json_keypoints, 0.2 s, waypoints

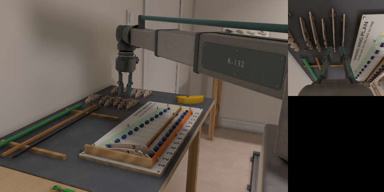R 678 -523 70, 0 8 -100, -100 -2 0, 20. Camera 171 502 397, 36 -89 -29, -92 -39 2
{"arm": {"points": [677.7, -532.5, 190.0, 697.6, -523.0, 70.4, 657.6, -523.8, 70.4]}}

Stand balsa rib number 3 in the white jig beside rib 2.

{"arm": {"points": [684.2, -544.2, 172.1, 704.9, -535.4, 52.5, 664.9, -535.7, 52.3]}}
